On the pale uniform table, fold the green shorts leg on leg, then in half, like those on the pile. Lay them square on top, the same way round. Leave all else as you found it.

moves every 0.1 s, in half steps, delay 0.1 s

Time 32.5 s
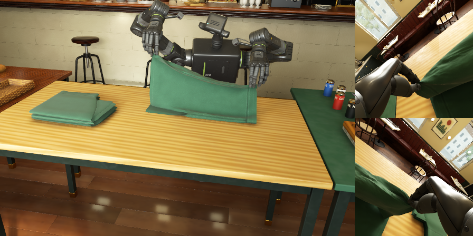C525 R481575585496597476482476405000t512544624i521546624m501553628r488547621l472549609e456562687 L583599553495597476518524595000t517463625i522447626m508450627r488453622l472451609e640584644

R501494496 L501498496 B497501499
R502498498 L502498498 B497500499
R502498500
R500496502 L502496502
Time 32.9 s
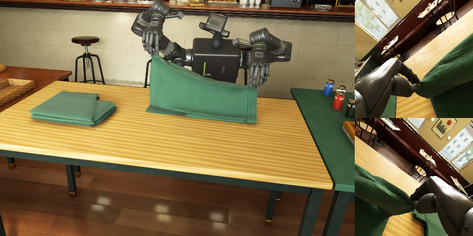C525 R481575585496597476482476405000t512544624i521546624m501553628r488547621l472549609e457562688 L583599553495597476518524595000t517463625i522447626m508450627r488453622l472451609e639584644

hold
hold
hold
hold
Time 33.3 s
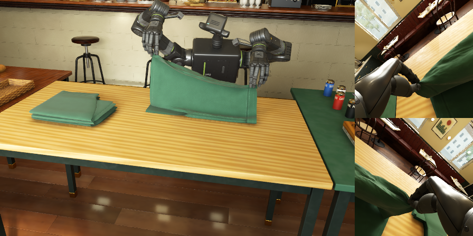C525 R481575585496597476482476405000t512544624i521546624m501553628r488547621l472549609e456562688 L583599553495597476518524595000t517463625i522447626m508450627r488453622l472451609e639584644

hold
hold
R502498502
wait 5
R502498502 L502500502
R502500502 L502502502
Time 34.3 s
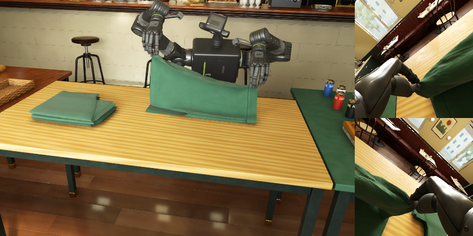C525 R481575585496597476482476405000t512544624i521546624m501553628r488547621l472549609e456562688 L583599553495597476518524595000t517463625i522447626m508450627r488453622l472451609e639584644

Re502490498 L502502502e494496501
Re500480500 Le493488505
R501496504e498472502 L501496504e493482507
R500502502e498472502 Le491484507
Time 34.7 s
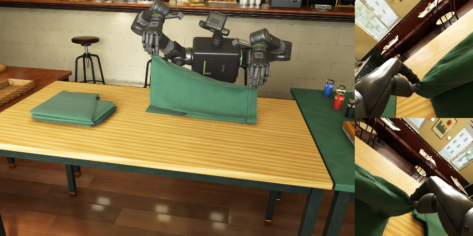C525 R481575585496597476482476405000t512544624i521546624m501553628r488547621l472549609e456558689 L583598552495597476518524595000t517463625i522447626m508450627r488453622l472451609e639581646

Re500468502 Le491482507
Re500466502 L502504500e489478510
Re501462504 Le488476512
Re503460504 Le486474512
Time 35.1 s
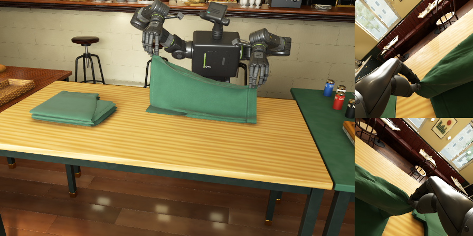C525 R481575585496597476482476405000t512544624i521546624m501553628r488547621l472549609e455551691 L582599552495597476518524595000t517463625i522447626m508450627r488453622l472451609e638576648

Re505460503 Le486476512
Re504462501 L504500501e484478512
R502498502e504462501 Le482476513
Re506464501 L501496504e482476513
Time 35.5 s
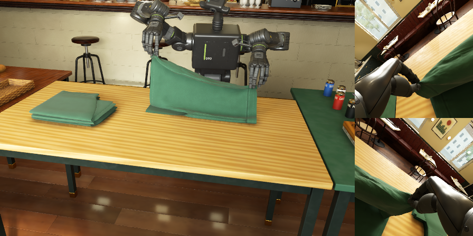C525 R481575585496597476482476405000t512544624i521546624m501553628r488547621l472549609e456542693 L583599552495597476518524595000t517463625i522447626m508450627r488453622l472451609e635570651

R503496504e506470499 Le481482511
Re506474497 L502498502e483484508
R502494502e506478499 L502496502e485486508
Re506482497 L503496504e487490506
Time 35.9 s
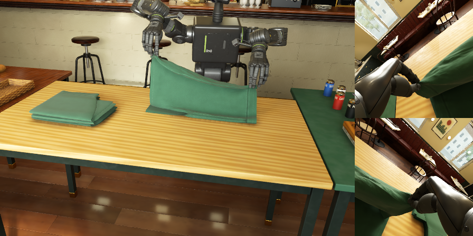C525 R481575585496597476482476405000t512544624i521546624m501553628r488547621l472549609e456536693 L583599553495597476518524595000t517463625i522447626m508450627r488453622l472451609e633566653

R503492504 Le488492504
L503492504
hold
hold
